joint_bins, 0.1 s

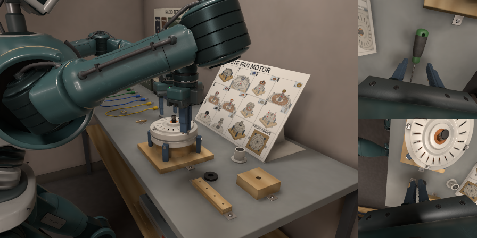R joints 117 36 -111 115 -72 77 134, 391 -124 142, 1 -1 -100, 88 48 0, 8. L joints 97 41 -104 92 -85 81 -44, 499 208 68, -1 1 -100, -100 7 1, 48. Torso joints 322. Base. Camera 50 -731 436, 44 82 -36, 88 -47 0

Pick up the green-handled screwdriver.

129 114 132 118 134 128 144 11 128 128 128 128 128 128 128 112 128 128 128 128
